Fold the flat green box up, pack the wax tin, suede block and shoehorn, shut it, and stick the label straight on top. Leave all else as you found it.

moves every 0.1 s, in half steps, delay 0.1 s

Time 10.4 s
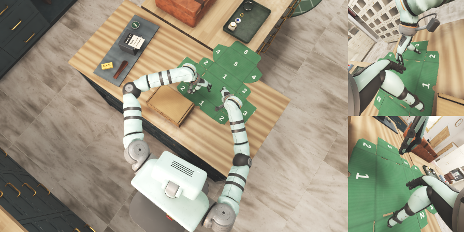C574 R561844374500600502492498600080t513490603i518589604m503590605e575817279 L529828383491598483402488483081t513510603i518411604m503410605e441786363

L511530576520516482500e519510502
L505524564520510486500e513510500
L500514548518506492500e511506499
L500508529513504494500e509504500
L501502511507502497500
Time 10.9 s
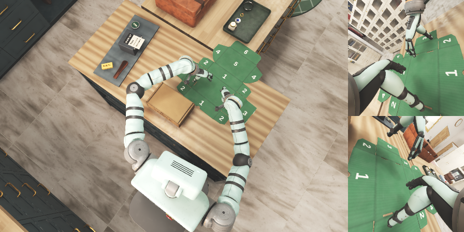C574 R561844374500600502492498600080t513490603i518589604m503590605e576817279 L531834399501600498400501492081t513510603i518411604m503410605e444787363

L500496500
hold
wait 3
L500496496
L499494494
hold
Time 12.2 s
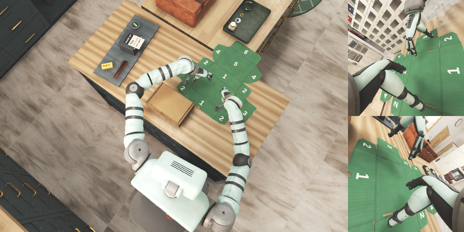C574 R561844374500600502492498600080t513490603i518589604m503590605e575818279 L531835400502600500400502493081t513510603i518411604m503410605e444789363

R498552501m500495500 L503576497t500496501m500505500
R498546501t500503501m500499500 L501574497t500497501i500502500m500501500
R498534496t500507501i500497501m500499500 L500562496t500492501i500503501m500501500
R500520496t500501500i500499500m500498500 L500548496t500498500i500501500m500502500
R500514496t500503500i500497500m500498500 L500534496t500496501i500503501
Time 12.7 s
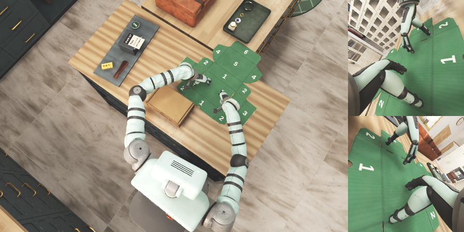C574 R560857374500600501492499600076t513495605i518584606m503586605e573821278 L531854399502600500400502493076t513504605i518416605m503415605e445798363

R500512496t500507501i500495501m500497500 L500524496t500493501i500506501m500504500
Rt500498500i500501500m500499500 Lt500502499i500499499m500501500
R501504497 L499506498
Rt500496499i500503499 Lt500504499i500496499m500499500
Rt501496499
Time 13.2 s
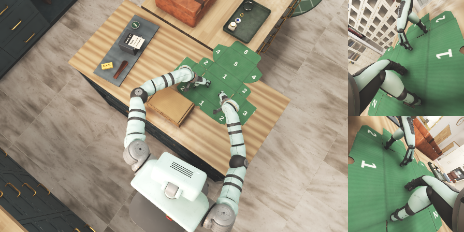C574 R560859374500600501492499600072t512497605i518582606m503582605e572822278 L531859399501600500400501493072t513503605i518418605m504418605e447801362

R506504495 L503504497t500503499
R521504479t501497499m500501500 L518504481t500503499m500498500
R541504464t500497499 L537504466e522496501
R551504457 L550504455m500496501
R554504455m499499501 L553502452t501499501
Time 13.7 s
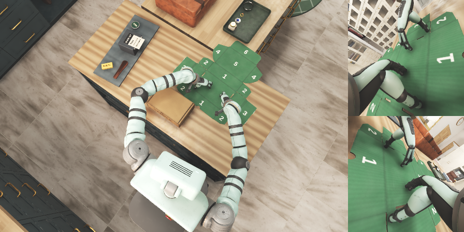C574 R565859370500600502492498600076t514494604i518583605m504585605e578826272 L536859395502600500400502492077t512507603i518417605m503419605e450800362

R553504456t498499500 L552502454t502498501m501496501
R551504457t497500500m499498501 L548504456m501496501
R552504459 L548504456t502497501
R552504459t497501500m499496501 L549504458t501497501m502497501
R553504458m499495501 L550504455499500503500t501496501
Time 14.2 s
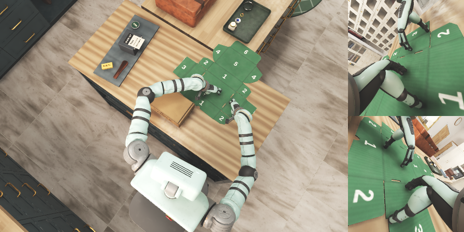C574 R577859360500600502492498600078t514494604i518583605m503586605e586829264 L548859385503600501400503492078t512507604i518417605m502416605e457799362

R553504458t498501500 L550504455
R550504455t498501500 L549504453t502496501m502498500e544496491
R548504452m500495500 L545504449
R542504448498498501500 L537504446t502496501
R533504443 L531504442498498501500m501499500
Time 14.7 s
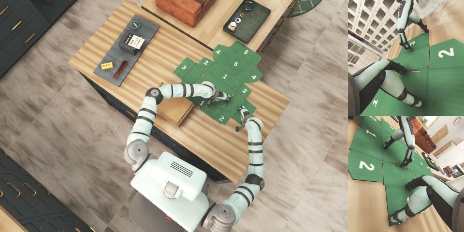C574 R590859349500600502492498600075t512496604i518583605m503584606e593831253 L561859374502600500400502492077t512505604i518417605m504415605e467798360

R525504440t501500500 L522504437m501500500
R517502437497500499500m500495500 L514504434m501501500
R514502434497498499500 L509504434t504496501
R510502436 L508504435500498500500t505496501m500502501
R509502439m500496501 L506504436m500502501
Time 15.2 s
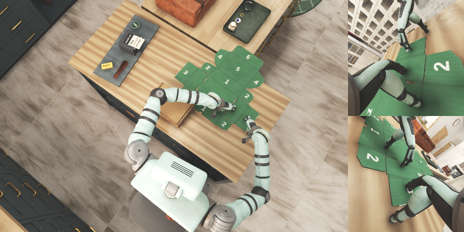C574 R596859333500600503491497600074t512496604i518583605m504583605e599834238 L567859358502600500400502491076t510505604i518417605m504415605e472796359

R508502441 L505504438t506497501m500503501
R507502462 L501504460
hold
R500502496 L498504496t505498500
Rm499495501 Lm501502500
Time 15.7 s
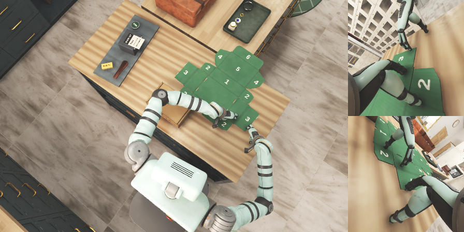C574 R598859322500600503490497599075t512496604i518583605m504584605e602835228 L568859346502600501400502490074t513503605i518417605m503416606e474796358

R500498496t500497500i500503500m499497501 L497498499t505502500i500497500m501499500
R500480496t500495499i500505499m499501502 L494468505500498500500t504505499i500495499m500496500
R500460500m500503501 L485438520501496502500t503506499m500495500
R500452515497506499500m501505500 L469448547501492502500t498504499
R500460529497512497500m501504499 L453476574502488504500t496502500m499498500
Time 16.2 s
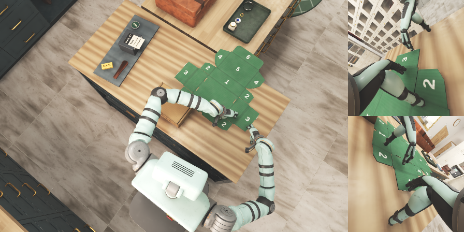C574 R599855322500600502490498600080t512492604i518587605m503584606e604833228 L567853349501600501401501489081t517508604i518414605m504413606e472792360

R499474540497514497500 L447490586502486504500e457484511
R502488548496518495500 L445496587502486504500e458488508
R505494548496520495500 L447498586503486503500e461494507
R506494546498518496500 L449496585503486503500
R505496544498518496500 L449496585502488504500
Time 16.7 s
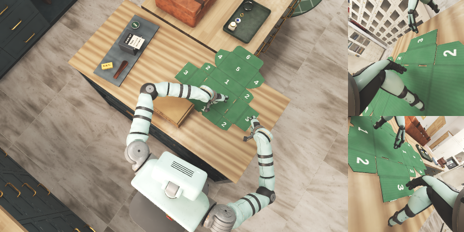C574 R600850335503600497507502600080t512491603i518588604m504588606e602827244 L552850374498600503403499475081t513510604i518415606m503411606e458788363

R504496547498518495500 L448496583502488504500
R502496548498518495500 L448496583503486503500
R504496547498518495500 L449496585503486503500
R506496546498518495500 L449498585504486505500
R506498546498520496500 L449496585504486505500
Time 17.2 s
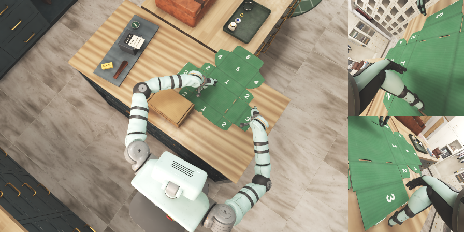C574 R601849347506600494523505597080t512491603i518588604m504588606e598823255 L539849396495600504407497464081t513509604i518415606m503411606e451788363

R505504544498520496500 L450496584503486503500
R503510540498516496500 L450496582503486503500
R501524526499510498500 L450496582504486505500
R499536507 L452502577504488505500
R499530498 L466524555503492503500
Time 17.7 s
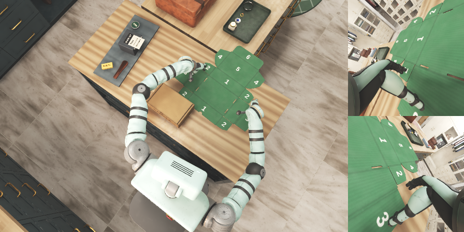C574 R602854359507599490538507592080t512491603i518588604m504588606e590819268 L523850423491599505413494451081t513509604i518415606m503411606e453792363

R500518496 L482544528503494501500
R498512495 L491542509
R496510495 L498526496
L499512494
hold
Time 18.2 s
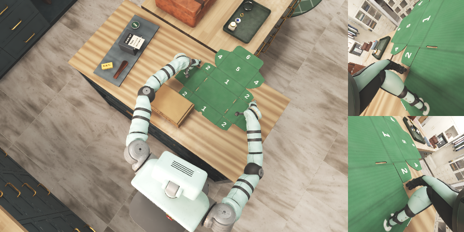C574 R602859359507599491538506592080t512491603i518588604m503588605e589821267 L519859430490599506415494448081t513509604i518415606m503411606e456798362

hold
Li500496499
Lm501501500
R501498497 Li500495499
Li500498499
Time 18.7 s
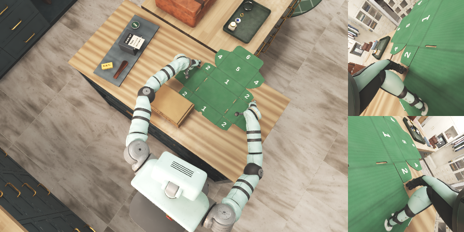C574 R602859359507599491538506592080t512491603i518588604m503589605e589821267 L519859430490599506415495448081t513509604i518412605m503411605e456798362

hold
Li500501500
Rm500501500
Lm500501500
hold
hold
hold
Lm501502501
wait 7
Rm499501499
hold
R501498497 L502498495
R512498488 L514498483e511492499
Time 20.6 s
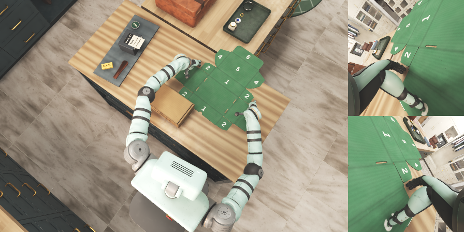C574 R602859359507599491538506592080t512491603i518588604m503589605e589821267 L519859430490599506415495448081t513509604i518412604m503411605e456798362

R524496476 L527498468
R531496471m500500501 L534498465
R533498472m501499501 L539498465
R534498473 L540498466m502500500
R534498473 L538498467498500501500
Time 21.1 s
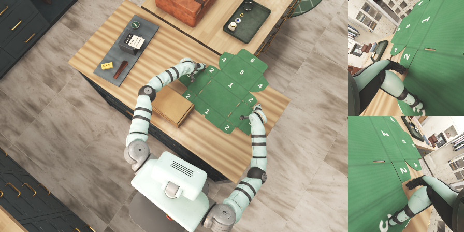C574 R609859353507599491538506592080t512491603i518588604m503589605e593822262 L528859423490599506415495448081t513509604i517412604m503413606e457796362

R534498473 L538498467i501499500
R533498476 L538498467m501499500
R521498484 L525498478m500499500
hold
Rm499499500 Li501501500m500499500
